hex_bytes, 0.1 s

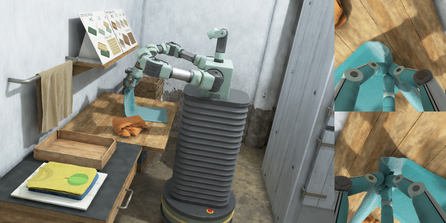R -154 588 2142, -35 94 5, 93 35 -5, 7, tips 0 -19 143, 2 -2 146, -13 0 145. L -181 589 1948, -35 94 5, -92 -35 18, 4, tips 0 5 146, 9 -7 146, -10 -8 142. Base. Camera 1593, 4 35 94, 99 -11 0

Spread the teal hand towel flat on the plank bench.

7FF7CE86B81D807803D6F80080080080080080080080080080782B8697DA7F27FFDAA800800800800800800800800800800800800
